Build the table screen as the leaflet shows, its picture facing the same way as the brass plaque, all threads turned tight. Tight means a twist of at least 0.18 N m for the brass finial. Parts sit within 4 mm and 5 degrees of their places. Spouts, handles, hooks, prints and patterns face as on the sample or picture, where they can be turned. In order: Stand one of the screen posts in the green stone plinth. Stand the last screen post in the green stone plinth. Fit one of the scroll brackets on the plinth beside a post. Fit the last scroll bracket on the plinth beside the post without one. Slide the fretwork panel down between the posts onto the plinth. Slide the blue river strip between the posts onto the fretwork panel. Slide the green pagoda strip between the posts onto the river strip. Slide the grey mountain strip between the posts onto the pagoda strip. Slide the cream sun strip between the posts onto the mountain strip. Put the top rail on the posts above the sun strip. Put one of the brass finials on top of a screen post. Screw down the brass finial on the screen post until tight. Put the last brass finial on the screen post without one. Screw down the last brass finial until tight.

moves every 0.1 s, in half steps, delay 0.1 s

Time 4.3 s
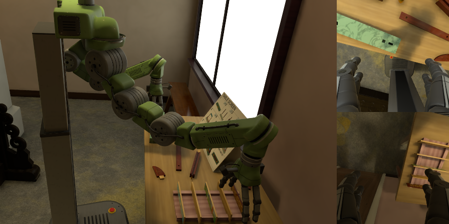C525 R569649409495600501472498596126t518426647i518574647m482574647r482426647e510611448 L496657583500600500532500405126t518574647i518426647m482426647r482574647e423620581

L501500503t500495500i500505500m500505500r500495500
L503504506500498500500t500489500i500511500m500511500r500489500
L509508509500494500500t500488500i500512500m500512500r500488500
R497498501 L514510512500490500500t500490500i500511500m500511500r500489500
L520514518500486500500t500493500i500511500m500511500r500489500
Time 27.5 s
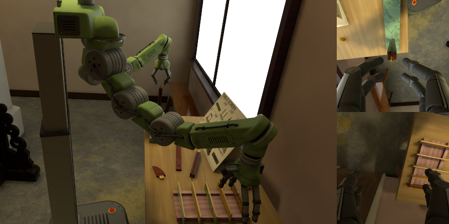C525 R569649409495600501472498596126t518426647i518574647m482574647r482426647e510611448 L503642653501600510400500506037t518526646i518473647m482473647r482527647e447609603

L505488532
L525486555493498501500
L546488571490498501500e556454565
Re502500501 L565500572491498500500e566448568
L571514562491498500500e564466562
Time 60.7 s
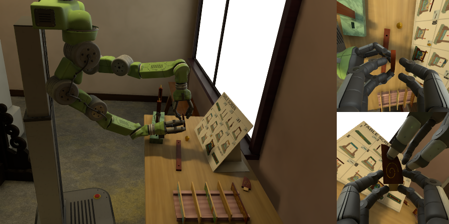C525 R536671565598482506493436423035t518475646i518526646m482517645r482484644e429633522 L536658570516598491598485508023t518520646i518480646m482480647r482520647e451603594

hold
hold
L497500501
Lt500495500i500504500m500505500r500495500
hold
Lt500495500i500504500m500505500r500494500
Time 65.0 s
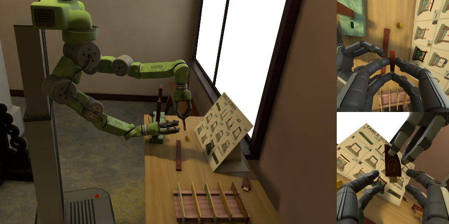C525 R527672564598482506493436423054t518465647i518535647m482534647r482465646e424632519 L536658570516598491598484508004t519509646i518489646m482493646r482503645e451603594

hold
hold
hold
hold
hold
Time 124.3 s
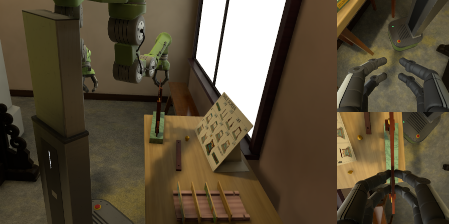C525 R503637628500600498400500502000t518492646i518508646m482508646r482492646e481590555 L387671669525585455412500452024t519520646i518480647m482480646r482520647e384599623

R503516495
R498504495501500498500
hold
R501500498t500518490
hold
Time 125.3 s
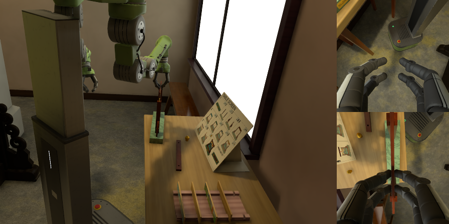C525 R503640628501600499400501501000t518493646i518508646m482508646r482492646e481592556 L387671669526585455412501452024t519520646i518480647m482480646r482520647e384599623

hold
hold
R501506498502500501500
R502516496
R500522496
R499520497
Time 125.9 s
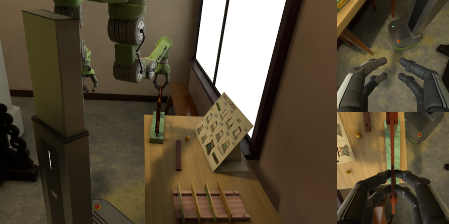C525 R503643628500600499400500501000t518493646i518508646m482508646r482492646e481593555 L387671669526585455412501452024t519520646i518480647m482480646r482520647e384599623

R499518497
R500516496
hold
R502502496
hold
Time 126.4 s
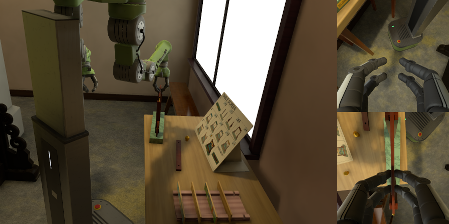C525 R503647628500600499400500501000t518493646i518508646m482508646r482492646e481595555 L387671669526585455412501452024t519520646i518480647m482480646r482520647e384599623

hold
R499512497
R499530497
R499554497
R499570497500498500500
R499582497
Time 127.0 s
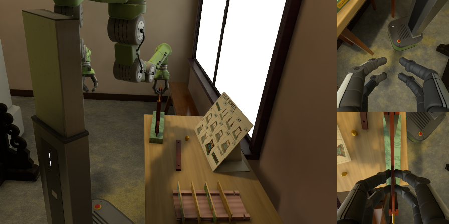C525 R503653628500600499400500501000t518493646i518508646m482508646r482492646e481598555 L387671669526585455412501452024t519520646i518480647m482480646r482520647e384599623

R500584496
R500584496
R500584496
R499584497
R499582497i500475486r500519491
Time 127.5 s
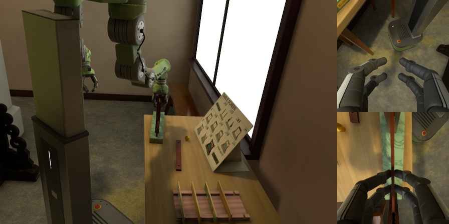C525 R503675628500600499400500500000t518493646i518508646m482508646r482492646e481604555 L387671669526585455412501452024t519520646i518480647m482480646r482520647e384599623

R499570497
R500554496
R500536496
R500522496
hold
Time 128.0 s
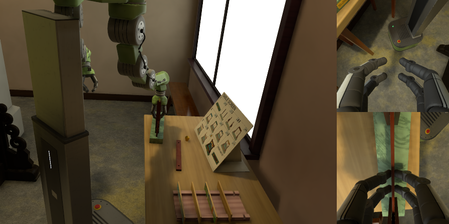C525 R503692628500600499400500500000t518493646i518508646m482508646r482492646e482606558 L387671669525585455412501452024t519520646i518480647m482480646r482520647e384599623

hold
R499498497
hold
Rt500514493i500481490m500484493r500515493
Rt500505498i500493497m500495498r500505498
Rt500499500i500501500m500501500r500499500
Rt500499500i500501500m500501500r500499500
Rt500498500i500501500m500501500r500498500
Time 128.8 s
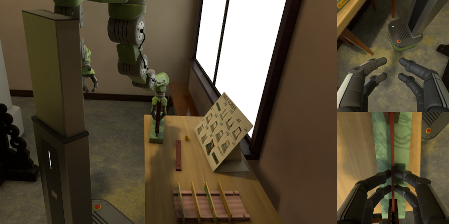C525 R503694628500600499400500500003t518491646i518510646m482510646r482490646e482606558 L387671669526585455412501452024t519520646i518480647m482480646r482520647e384599623

Rt500498500i500502500m500502500r500498500
Rt500497500i500503500m500503500r500497500
hold
Rt500498500m500502500r500498500
Rt500498500i500501500m500502500
R499496497t500497500i500502500m500503500r500497500
R499482497t500494500i500505500m500506500r500494500
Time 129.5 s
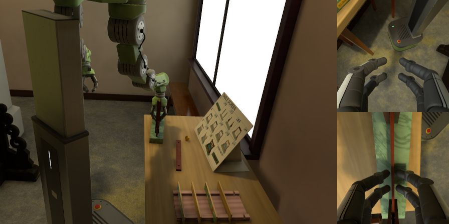C525 R503694628500600499400500500011t518486647i518514646m482514647r482487646e482606558 L387671669526585455412501452024t519520646i518480647m482480646r482520647e384599623

R500466496i500505500r500495500
R500458496t500497500
R502460496
R501474498
hold
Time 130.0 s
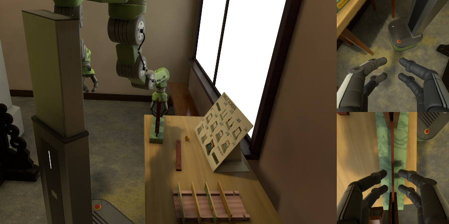C525 R503685628500600500400500500022t518481647i518519646m482519647r482481646e481606556 L387671669526585455412501452024t519520646i518480647m482480646r482520647e384599623

R499498497
hold
R499496497
R498486499
R497472501
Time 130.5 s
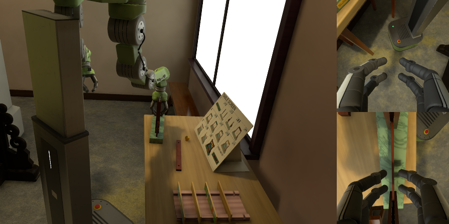C525 R503685628500600499400500500022t518481647i518519646m482519647r482481646e481606556 L387671669526585455412501452024t519520646i518480647m482480646r482520647e384599623

R498448499
R499434497
R502440496e501480498 Le501502503
R503460495
R503482495
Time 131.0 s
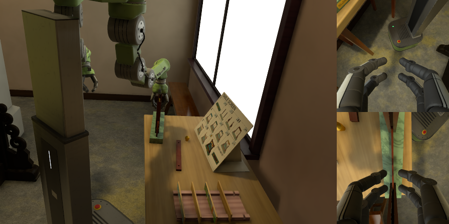C525 R503672628500600500400500500022t518481647i518519646m482519647r482481646e481604554 L387671669525585455412501452024t519520646i518480647m482480646r482520647e384600623

R502494496
hold
hold
R499498497 B501500499
B505501490
B514502473
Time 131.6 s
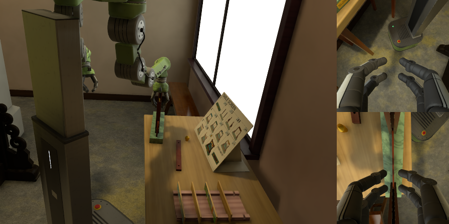C525 R503670628500600499400500500022t518481647i518519646m482519647r482481646e481603554 L387671669525585455412501452024t519520646i518480647m482480646r482520647e384600623

B524503455
B531504443
B534504438
B533504439
B528503449
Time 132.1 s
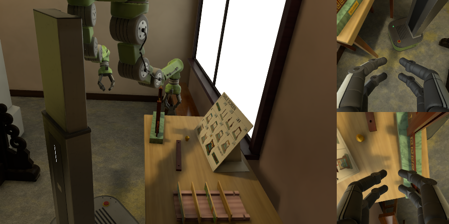C525 R525670623500600499401500516022t518481647i518519646m482519647r482481646e492603554 L418671682518585451406501466024t519520646i518480647m482480646r482520647e407600637

B519502464
B508501483
hold
hold
hold
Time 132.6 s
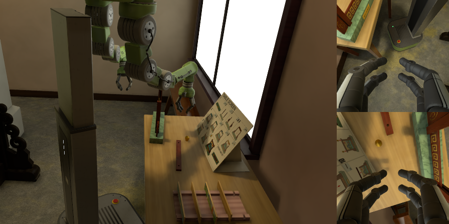C525 R541670617500600499404500527022t518481647i518519646m482519647r482481646e499603551 L441671688512585450403500477024t519520646i518480647m482480646r482520647e424600644

hold
hold
hold
hold
hold
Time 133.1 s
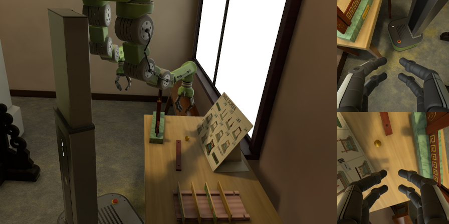C525 R541671617500600499404500527022t518481647i518519646m482519647r482481646e499603552 L440671688512585449403500477024t519520646i518480647m482480646r482520647e424600644

hold
hold
R505498482500504500500
R515498465500512500500
R524496436500522500500
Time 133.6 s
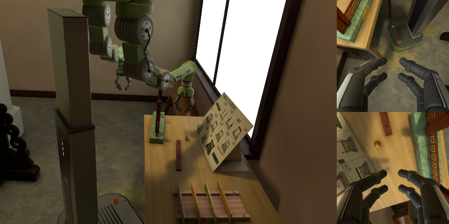C525 R540670616500600499404500528022t518481647i518519646m482519647r482481646e499603551 L439671688513585450403501477024t519520646i518480647m482480646r482520647e424600644

R530494412500532500500
R532496396500538500500
R530498391500542500500
R525500391500546500500
R523500392500550500500
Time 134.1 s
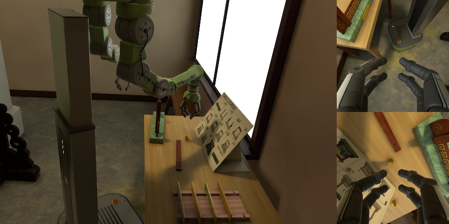C525 R548669594500600500416500554022t518481647i518519646m482519647r482481646e496608537 L440671687512585450403501477024t519520646i518480647m482480646r482520647e424600644

R518502391497552501500
R512500390497552501500
R509500388500554500500
R505498387500556500500
R501498386497558501500
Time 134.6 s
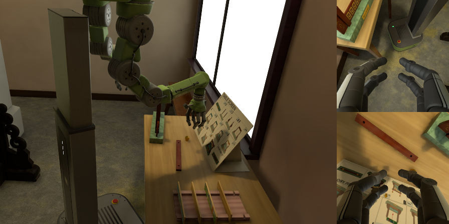C525 R553669566500600501450499587022t518481647i518519646m482519647r482481646e489613522 L440671688512585449403501477024t519520646i518480647m482480646r482520647e424600644

R497498389497558501500
R494498390498560499500
R492498389498560499500
R490498390497560501500
R487498390499558502500
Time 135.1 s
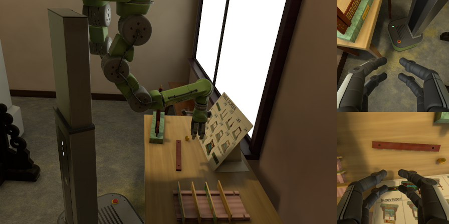C525 R552669537500600501501499600022t518481647i518519646m482519647r482481646e479614514 L440671687512585449403501477024t519520646i518480647m482480646r482520647e424600644

R483498388500558500500
R482498387498560499500
R481500389497558501500
R478500390497558501500
R475502391497556501500
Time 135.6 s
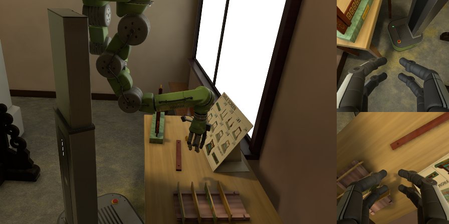C525 R548668509500600501552499585022t518481647i518519646m482519647r482481646e472615512 L440671687513585450403501477024t519520646i518480647m482480646r482520647e424600644

R473504392497554501500e500496504
R473506392499552502500e508498502
R473508392499550502500e513502498
R470514392497548501500e517506493
R467520393497546501500e519504490
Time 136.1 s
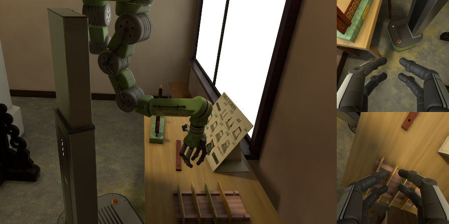C525 R541669481500600501586499551022t518481647i518519646m482519647r482481646e472615513 L440671688513585450403501477024t519520646i518480647m482480646r482520647e424599644

R467532398497544501500
R469544406497540501500
R475560429498534499500
R484568455498528499500
R494560478
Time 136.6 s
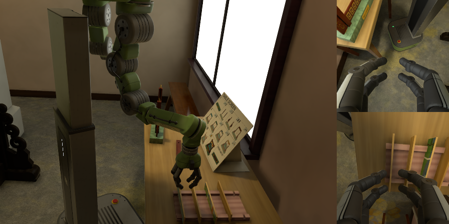C525 R533679457500600501599500515022t518481647i518519646m482519647r482481646e477617509 L440671687512585450403501477024t519520646i518480647m482480646r482520647e424600644

R500544491
R499522497
R498508499500500500500
hold
hold
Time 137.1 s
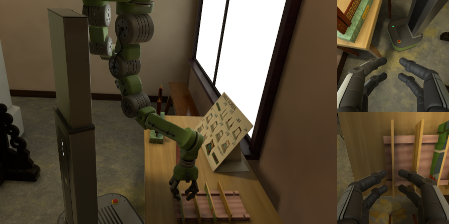C525 R532688454500600501600500509022t518481647i518519646m482519647r482481646e478619508 L440671687512585450403501477024t519520646i518480647m482480646r482520647e424600644

R501512498
R500526500497502501500
R500540500
R500546500
R499540497
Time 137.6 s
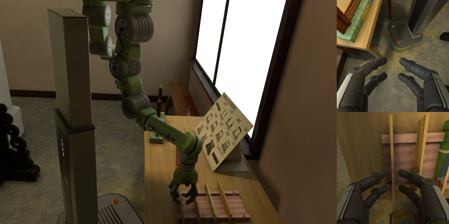C525 R532694455499600499600501508022t518481647i518519646m482519647r482481646e478620508 L440671687512585450403501477024t519520646i518480647m482480646r482520647e424600644

R499526497
R498512499
hold
hold
hold
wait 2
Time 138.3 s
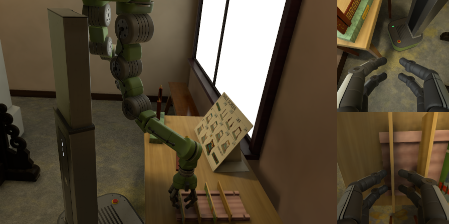C525 R532699455500600499600500508022t518481647i518519646m482519647r482481646e479621507 L440671687512585450403501477024t519520646i518480647m482480646r482520647e424600644

R498500499
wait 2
Rt500503500i500498500m500497500r500502500
Rt500505500i500495500m500495500r500505500
Rt500505500
Rt500505500i500495500m500495500r500505500
Rt500505500i500495500m500495500r500505500
Rt500505500i500495500m500495500r500505500
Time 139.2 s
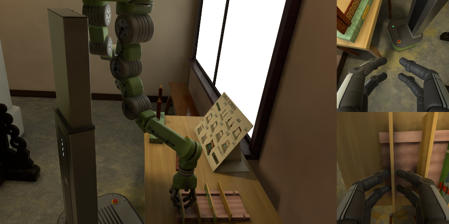C525 R532699455500600499600500508010t518487647i518513647m482514647r482487647e478621507 L440671687512585450403501477024t519520646i518480647m482480646r482520647e424600644

Rt500505500i500495500m500495500r500505500
Rt500505500i500495500m500495500r500505500
Rt500500499i500499500m500499500r500505500
R498502499t500505498i500493497m500493497r500506497
Rt500511494i500484492m500484492r500514492
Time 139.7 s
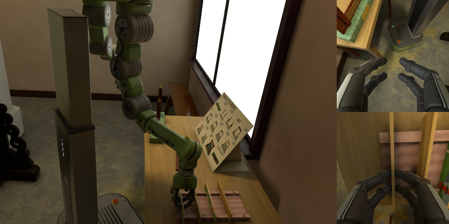C525 R532699455500600499600500508003t518491647i518510647m482510647r482491647e478621507 L440671687512585450403501477024t519520646i518480647m482480646r482520647e424600644

Rt500517492i500476487m500476487r500522487
Rt500517491i500476486m500475486r500523487
Ri500476487m500476487
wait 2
R499484497
R498470499
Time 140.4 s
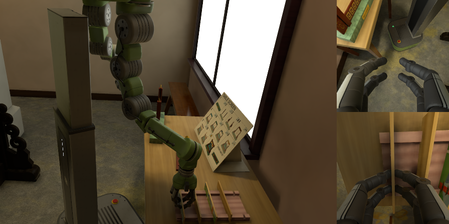C525 R532699455500600499600500508000t518493646i518509646m482508646r482492646e478621507 L440671687512585450403501477024t519520646i518480647m482480646r482520647e424600644

R500460500
R502458505500504500500
R512452525501512498500
R521448541503520499500
R534442550502526501500
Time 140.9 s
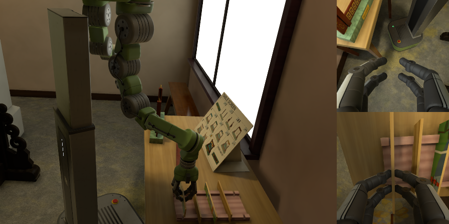C525 R533689457500600499600500504000t518493646i518509646m482508646r482492646e477620509 L440671687512585450403501477024t519520646i518480647m482480646r482520647e424600644

R545440552502532501500
R546440553503534499500
R544442549503530499500
R532454538502522501500
R520470527502512501500
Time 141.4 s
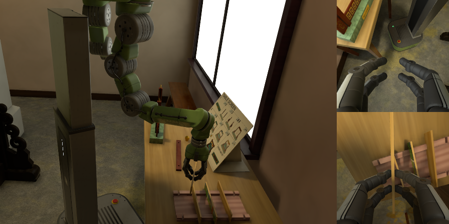C525 R544674471500600500597500477000t518493646i518509646m482508646r482492646e478618510 L440671688512585450403501477024t519520646i518480647m482480646r482520647e424600644

R508484514501506498500
R501494503
hold
hold
B500499501
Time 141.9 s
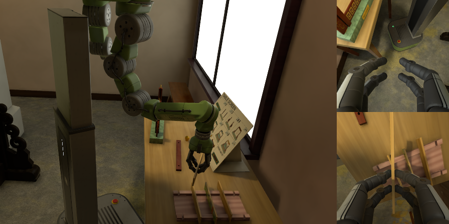C525 R547670475501600500596499471000t518493646i518509646m482508646r482492646e478617509 L440671687512585450403501477024t519520646i518480647m482480646r482520647e424600644

B496494510
B488484527
B480472545
B475463557
B473459562
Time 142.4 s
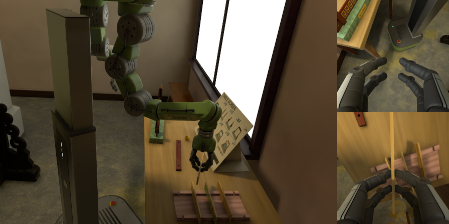C525 R551670477500600499598499478000t518493646i518509646m482508646r482492646e480617506 L430672682516585450404500470024t519520646i518480647m482480646r482520647e417600636

B474461560
B478468551
B485478536
B493490517
hold
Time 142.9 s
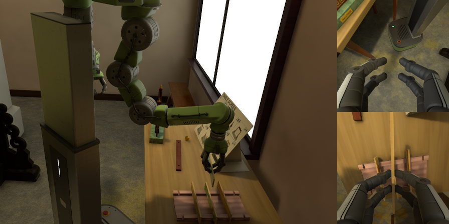C525 R562670477500600501600500498000t518493646i518509646m482508646r482492646e487617494 L404670654525586455412501452024t519520646i518480647m482480646r482520647e400600610

hold
hold
hold
hold
hold
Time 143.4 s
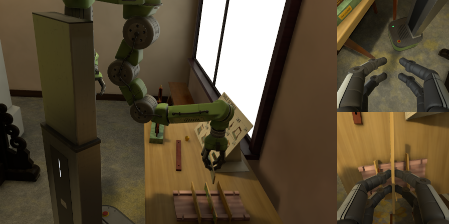C525 R562670480501600500600499498000t518493646i518509646m482508646r482492646e488617494 L403672657526585454412500452024t519520646i518480647m482480646r482520647e399600610

hold
hold
hold
hold
B501501496
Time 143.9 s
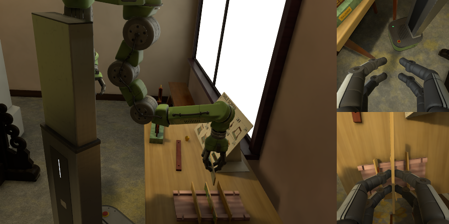C525 R563670479500600500600500498000t518493646i518509646m482508646r482492646e488617494 L403671655525585455412501452024t519520646i518480647m482480646r482520647e399600610

B504505484
B509512466
B513517449
B516520440
B517521438
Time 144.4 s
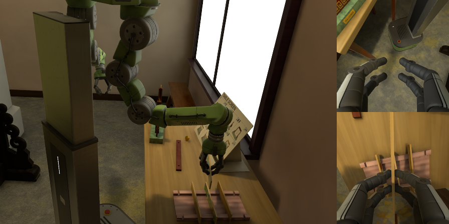C525 R558670472500600501599500489000t518493646i518509646m482508646r482492646e485617494 L414670661521586453409501460024t519520646i518480647m482480646r482520647e407600617

B515519445
B511514457
B506508476
hold
hold
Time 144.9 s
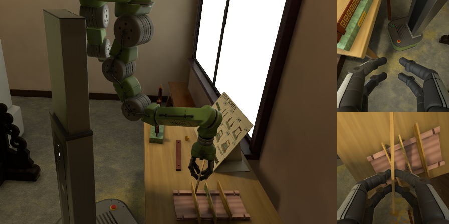C525 R548670463501600500596499472000t518493646i518509646m482508646r482492646e479617496 L439672675513585449403500476024t519520646i518480647m482480646r482520647e424600631

hold
hold
hold
hold
hold
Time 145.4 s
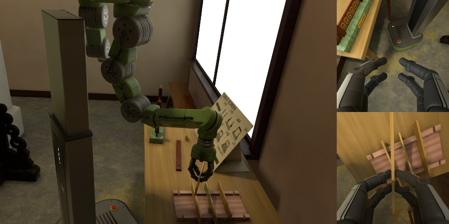C525 R548670462501600500596499472000t518493646i518509646m482508646r482492646e479617496 L439671673513585450403501476024t519520646i518480647m482480646r482520647e424600631

hold
hold
hold
R499484497500494500500
R500468500500484500500
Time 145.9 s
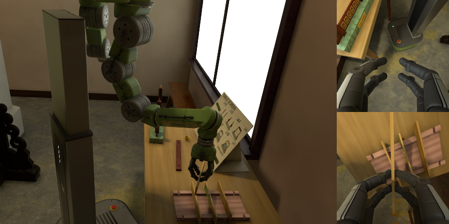C525 R548670462501600500596499472000t518493646i518509646m482508646r482492646e479617496 L439671674513585450403501476024t519520646i518480647m482480646r482520647e424600631

R500450500500474500500
R500442500499468502500
R499446497499472502500
R499460497502480501500
R499478497502488501500
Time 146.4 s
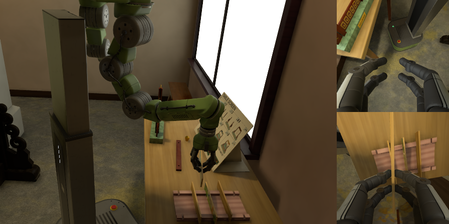C525 R548658462500600499600500493000t518493646i518509646m482508646r482492646e481613496 L439671674513585450403501476024t519520646i518480647m482480646r482520647e424600631

hold
hold
hold
hold
R498498499 B500504500
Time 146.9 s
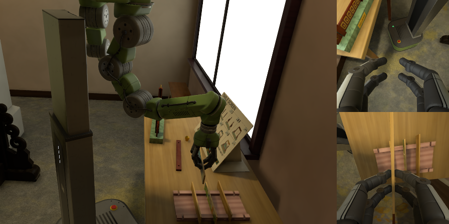C525 R548655462500600500600500499000t518493646i518509646m482508646r482492646e481611495 L439671674513585450403501476024t519520646i518480647m482480646r482520647e424600631

B501510500
B501518500
B501525500
B501532500
B502539500
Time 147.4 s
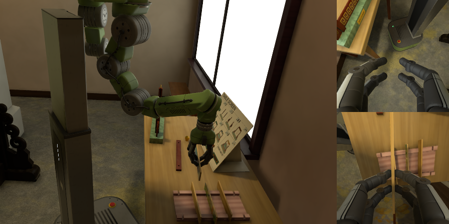C525 R544655469499600500600501499000t518493646i518509646m482508646r482492646e478611501 L435671680513586450403500476024t519520646i518480647m482480646r482520647e420600636

B502545500
B502550499
B502554499
B503558500
B503561500
